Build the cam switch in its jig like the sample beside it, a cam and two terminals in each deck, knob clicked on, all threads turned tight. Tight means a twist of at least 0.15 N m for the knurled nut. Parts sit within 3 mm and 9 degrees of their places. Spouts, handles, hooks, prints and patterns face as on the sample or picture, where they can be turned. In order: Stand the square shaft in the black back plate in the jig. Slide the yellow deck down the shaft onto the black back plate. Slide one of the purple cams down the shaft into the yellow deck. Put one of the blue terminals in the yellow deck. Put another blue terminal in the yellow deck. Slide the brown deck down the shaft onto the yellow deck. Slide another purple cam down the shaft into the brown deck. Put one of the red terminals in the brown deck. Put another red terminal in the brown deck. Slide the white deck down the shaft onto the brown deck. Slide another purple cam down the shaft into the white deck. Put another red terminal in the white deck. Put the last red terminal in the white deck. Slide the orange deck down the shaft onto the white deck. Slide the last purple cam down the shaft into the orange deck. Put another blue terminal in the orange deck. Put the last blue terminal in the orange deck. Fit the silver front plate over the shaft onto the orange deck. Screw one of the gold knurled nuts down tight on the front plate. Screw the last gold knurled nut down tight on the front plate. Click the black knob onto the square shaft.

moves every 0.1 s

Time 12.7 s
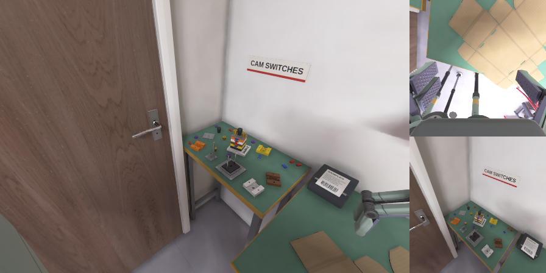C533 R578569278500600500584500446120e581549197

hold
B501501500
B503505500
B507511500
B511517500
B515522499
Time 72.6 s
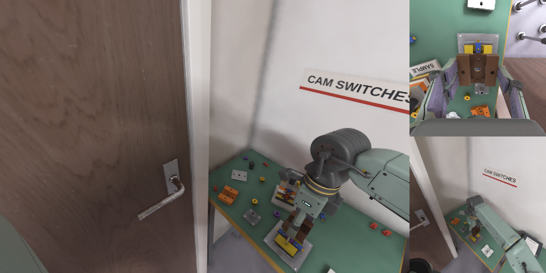C533 R561608309501600500424500436063e592551225

R500505500
R500506500
R500506500
R500506500
R500505500
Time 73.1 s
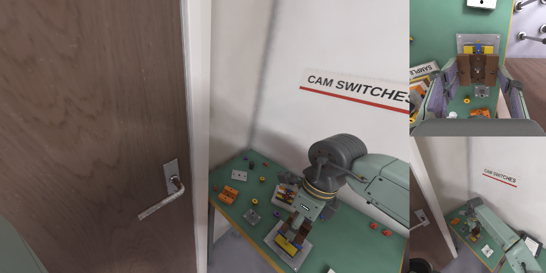C533 R561611309501600500423500436063e592552225

R500505500
R500505500
R500506500
R500506500
R500505500
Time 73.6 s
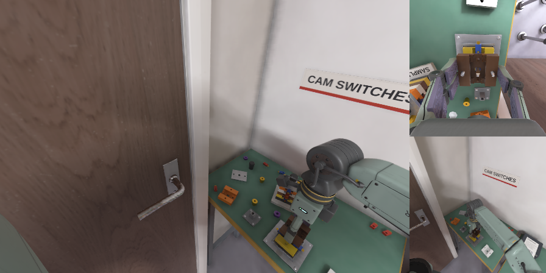C533 R561614309501600500423500436063e593553225

R500505500
R500505500
R500506500
R500506500
R500505500
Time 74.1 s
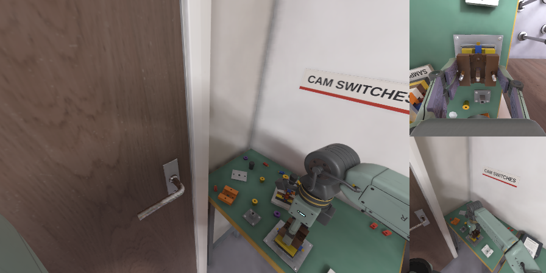C533 R561617309501600500423500436063e593554225

R500505500
R500505500
R500506500
R500506500
R500505500
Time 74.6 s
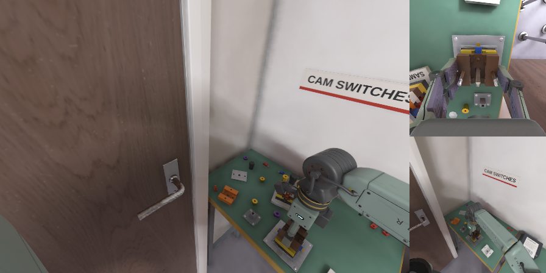C533 R561619309501600500423500436063e594556225

R500505500
R499505500
R499506500
R500505500
R501503500
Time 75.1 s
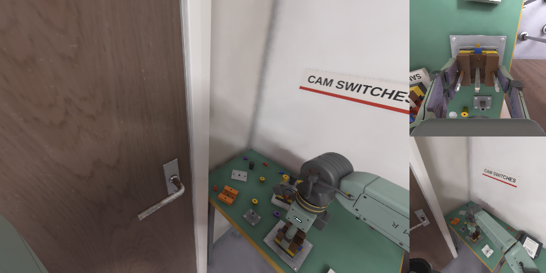C533 R561622309501600500424500436063e594557225

hold
hold
R500500500500500500511
hold
hold
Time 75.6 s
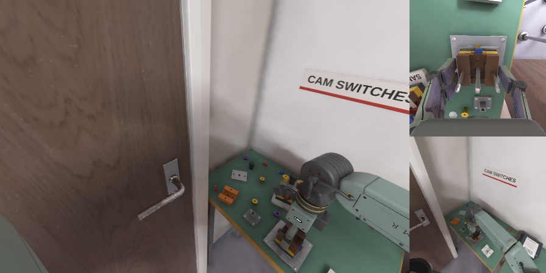C533 R561622309501600500424500436074e594557225

hold
hold
hold
R500489500
R500477500
R500463500
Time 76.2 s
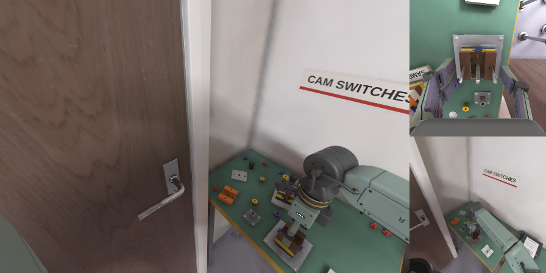C533 R561616309501600500424500436075e593555225

R500454502500501500500
R499452511500504500500
R497457523500507501462
R495469538500513501500e501491542
R494483548500518500500e502498553
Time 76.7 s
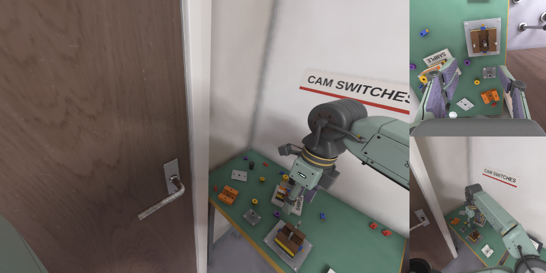C533 R560596318500600500417500444068e591546234

R494494553499522500500e502505559
R493500555500524500500e497502557
R493505555500525500500e492498552
R494508554501526499500e488498550
R494511554501526499500e490512551
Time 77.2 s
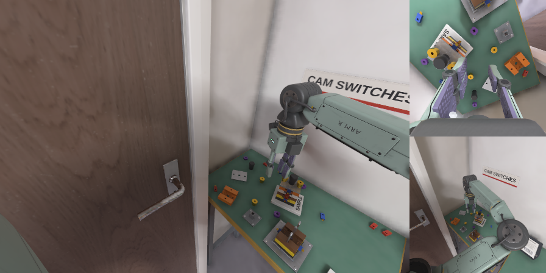C533 R556596349500600499401500489036e588546263

R493513555501526499500e487513551
R493515553501525500500e483508547
R493515553501525499500e479506546
R494517553501526499500
R494519552501525499500
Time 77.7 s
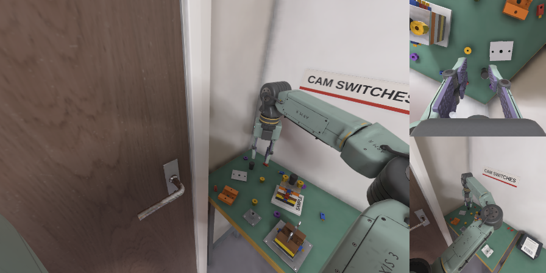C533 R553604377500600499406500534036e579551288

R494521551501525499500
R494522550501524499500
R495524550501521499500
R495527547501517499500
R496529537501510499500
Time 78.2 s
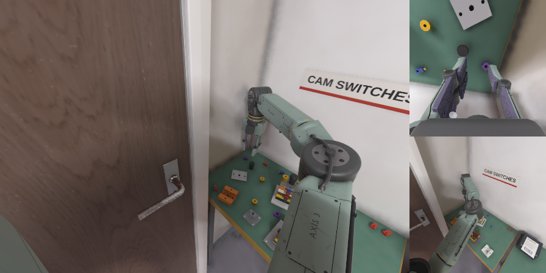C533 R550615401500600498424501565036e561560311

R497529525502505499500
R499525513
R501519505
R501511501
R500504500500500500500
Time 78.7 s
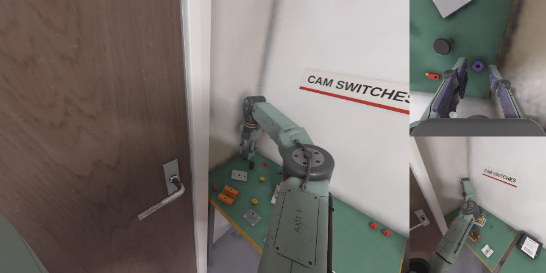C533 R549625406500600500426500567036e556567316

R500501500
hold
hold
hold
R500501500500496500500
R501503500500491500500
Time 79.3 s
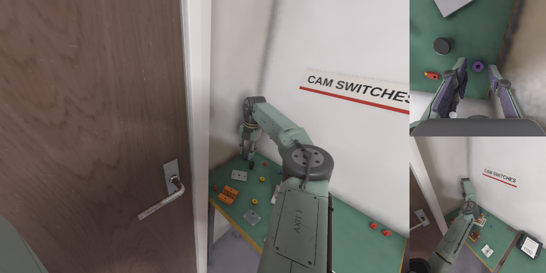C533 R549625406500600500423500564036e556567316

R501506501500488500500
R501508501500488500500
R500509501500492500500
R500509500
R500506500500499500500
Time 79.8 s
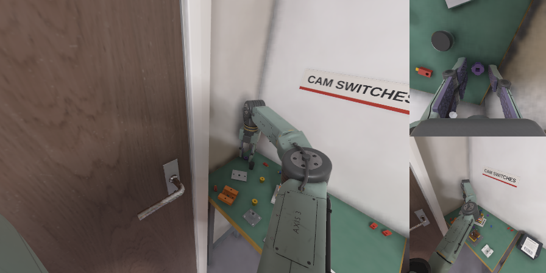C533 R550629407500600500415500553036e556569316

R500503500
R500501500
R500501500500500500479
hold
R500500500
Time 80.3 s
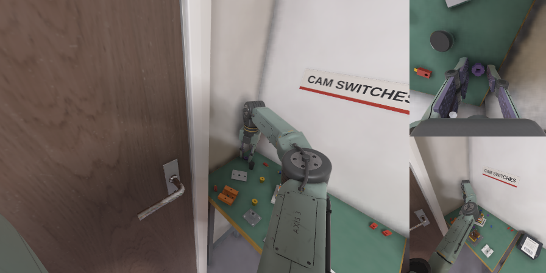C533 R550630407500600500415500552028e556570316

hold
hold
hold
hold
hold
R500488498
